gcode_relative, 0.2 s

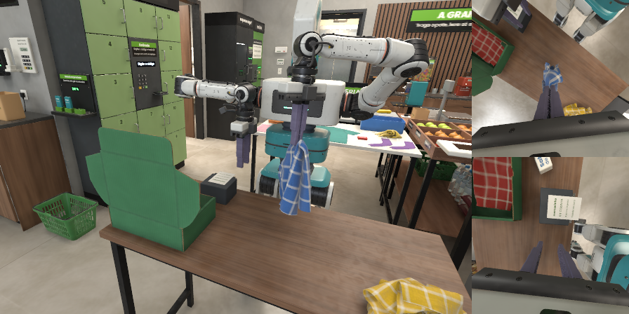R 348 -140 182, 0 0 -100, -100 5 0, 40. L 460 73 333, 5 1 -100, -71 70 -3, 3. Base. Camera 1186 205 558, -85 -38 -36, -42 91 2

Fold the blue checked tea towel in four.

T2 G91 G1 X18.1 Y0.4 Z-7.6 A-0.8 B-0.9 C6.4 S4.9
